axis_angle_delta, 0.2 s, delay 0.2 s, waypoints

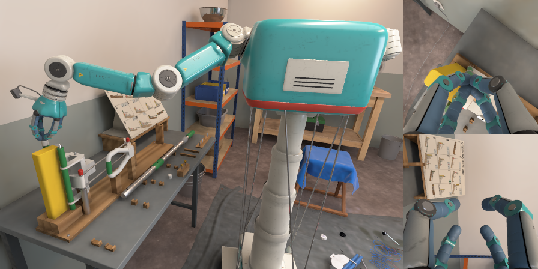R 310 121 433, 3 100 -2, 71 -1 70, 42, tips 0 -28 123, 28 0 123, 0 28 123, -28 0 123. L -322 816 301, -14 35 -93, 41 87 27, 0, tips 0 6 123, 9 0 124, 0 -5 121, -7 0 121. Base. Camera -920 295 584, 93 7 -37, 9 -99 4

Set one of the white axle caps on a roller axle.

right position: -0.2 0.3 0.0; rotation: -0.92 -0.40 0.03 0.2; gripper: 4.2; thumb: 0.0 0.0 -0.1; index: 0.0 0.0 0.0; middle: 0.0 0.1 0.0; ring: 0.0 0.0 0.0
left position: -0.2 -0.2 -2.2; rotation: -0.90 -0.40 0.20 1.2; thumb: 0.0 -0.3 -0.2; index: -0.6 0.0 -0.3; middle: 0.0 0.1 -0.1; ring: 0.1 0.0 0.0
base: 0.0 0.0 0.0
